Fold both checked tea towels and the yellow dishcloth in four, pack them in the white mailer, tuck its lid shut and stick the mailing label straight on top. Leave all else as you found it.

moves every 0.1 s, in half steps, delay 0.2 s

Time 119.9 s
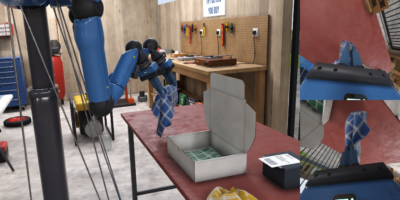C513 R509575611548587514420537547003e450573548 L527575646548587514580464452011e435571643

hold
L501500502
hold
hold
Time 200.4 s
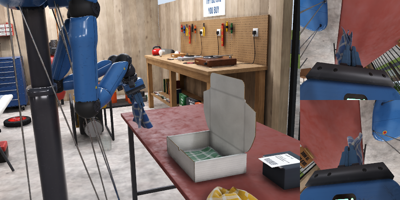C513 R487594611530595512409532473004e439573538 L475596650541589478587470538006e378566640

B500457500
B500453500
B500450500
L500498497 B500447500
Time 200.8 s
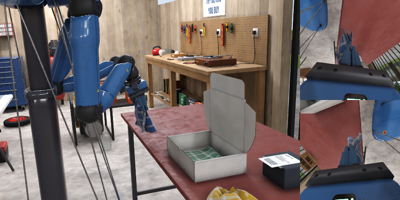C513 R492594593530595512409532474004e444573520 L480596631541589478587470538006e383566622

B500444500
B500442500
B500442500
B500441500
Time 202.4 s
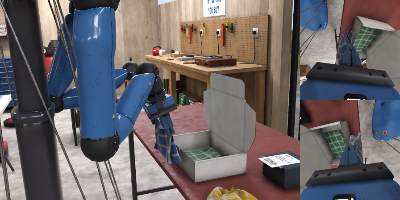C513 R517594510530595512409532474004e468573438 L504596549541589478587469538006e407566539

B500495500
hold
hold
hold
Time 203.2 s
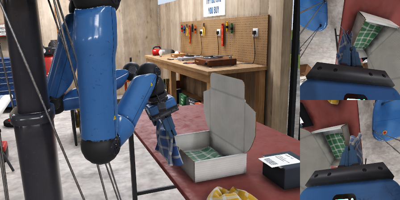C513 R517594508530595512409532474004e469573435 L505596546541589478587470538006e408566537

hold
hold
hold
hold
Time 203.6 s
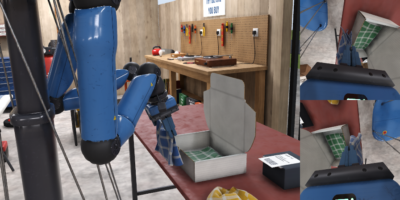C513 R517594508530595512409532474004e469573435 L505596546541589478587470538006e408566537

hold
hold
hold
hold
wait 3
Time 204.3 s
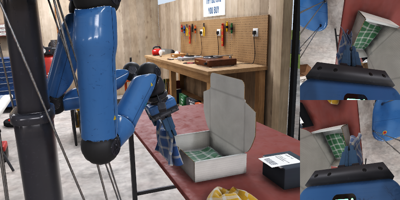C513 R517594508530595512409532474004e469573435 L505596546541589478587470538006e408566537

hold
hold
hold
hold
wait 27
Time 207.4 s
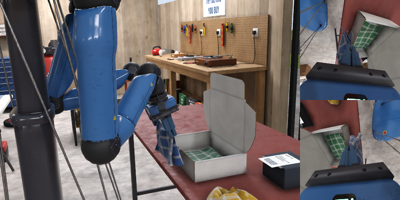C513 R517594508530595512409532474004e469573435 L505596546541589478587470538006e408566537

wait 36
R524518506 L523518509501500502500
R546534514500500503500 L546536521503500503500
R562536518498498504500 L560536525501500504500
R570528522 L567528524501500504500
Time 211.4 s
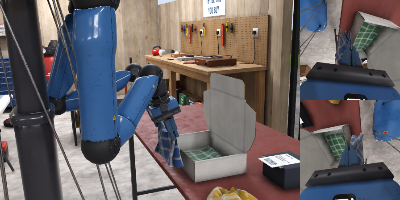C513 R522597509529595512409532474004e469573438 L510600548540589479588470538006e413568538

R572524523498500501500 L570522522503500503500
R570522522 L569520520504500502500
R572526521500500500500 L566524520505500503500
R569530520 L564528520507500502500
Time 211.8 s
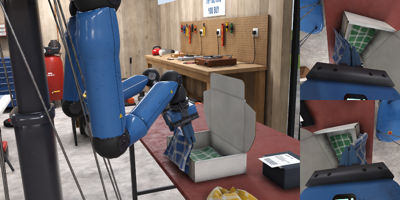C513 R538604514528595511408530473004e476573447 L525605553537591480588472537006e429572543

R566534520501500502500 L561530520506500501500
R564538520 L557534518504500502500
R559540518500500500500 L553536516
R554542518 L548536514501502502500
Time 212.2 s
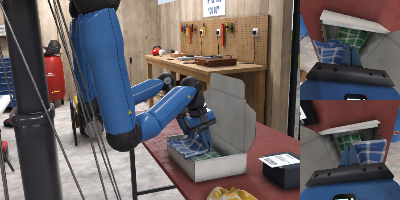C513 R553611519526596511408528473004e484572455 L539613558535592483589472536006e442573547

R546540514500500500500 L542536512
R539538512 L535534510501500502500
R532538510500500500500 L528532508
R525534508500500500519 L522528508502500499517
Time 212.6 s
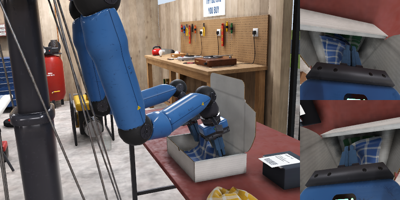C513 R564621522526596511408528472004e491570461 L549621561534593484590474535006e452573550

R513518503 L511516504
R503504500
hold
hold
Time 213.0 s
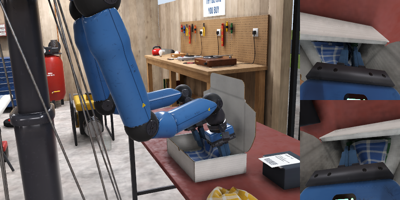C513 R567626523525596511408527472004e493569463 L552625562534593484590473535022e454572550

L500500500
hold
hold
hold
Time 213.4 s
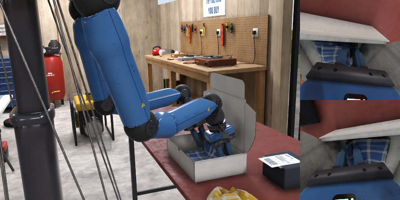C513 R567626523526596511408528472023e493569462 L552625561534593484590473535023e454572550

hold
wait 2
L503500500
R502500499
L502498499
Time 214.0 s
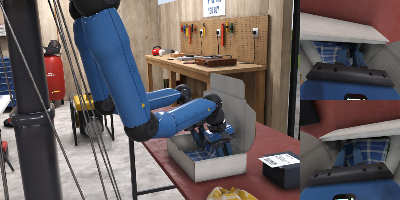C513 R567626523526596511408528472023e493569462 L552625562534593484590473535023e454572550

hold
hold
R489470496 L490474503501500502500
R479442494 L478446505504500502500
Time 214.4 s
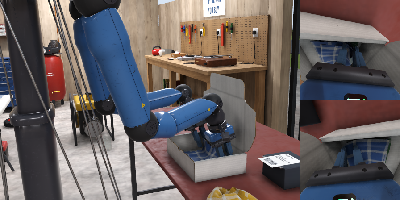C513 R567626523526596511408528472023e493569462 L552625561534593484590473535023e455572550

R465434493499500498500 L469436497513500503500
R451434494 L464436488519500505500
R438432494497500497500 L460432476529498507500
R435436494495500497500 L460436471533498509500
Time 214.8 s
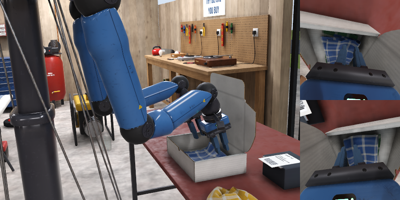C513 R560612522527596511408529472023e489570460 L546612561532594493590472532023e450573549

R458460496 L473460481522500505500
R486488499
L500502500501500502500
R501502502500500500500 L503502500
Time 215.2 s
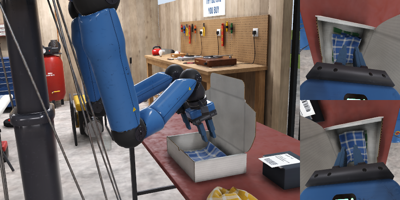C513 R551603520528595509409530472023e485571458 L540603557529595508591470528023e448573548

hold
R498498494500500500518 L498498494500500500518
R488490461 L485490473498500501500
R478482427500502503536 L473482449500502503535
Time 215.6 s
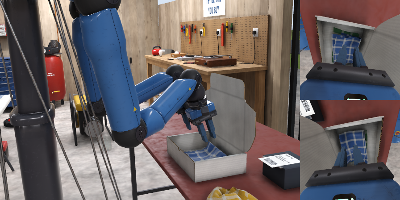C513 R551603521528596509409530472023e485571458 L540603557528595509591470528023e448573548

R472480411 L467480436500502503500
R474480407498500504531 L466480434498502504540
R476480408498502504500 L467480436498502504535
R475482411498502504521 L470480439498500504538
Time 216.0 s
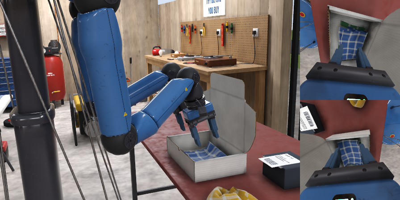C513 R546599502526596508408528472073e476573447 L534599544526596508592472527056e445573547

R474482410 L470480439498500504500
R478482417497502503500 L471482443
R486488449 L480490464498502501500
R494496484
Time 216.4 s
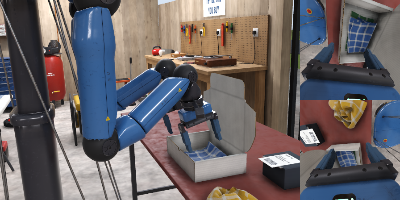C513 R541595485525597508407526473094e468573441 L528595532525597507593474527094e444573547

L500500500
R501500502
hold
hold
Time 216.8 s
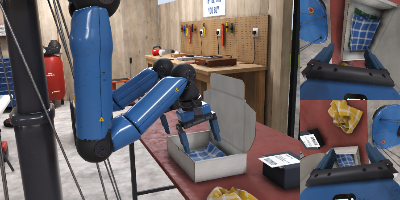C513 R540594481524597507407525473094e465573439 L526594529524597507593475527094e444573547

R500500497
hold
hold
hold
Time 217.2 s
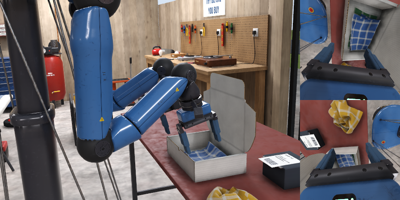C513 R540594480524597506407525473094e465573439 L526594529524597506593475527094e444573547

B500497500
B500489500
B501479500
B502468500
B502459501
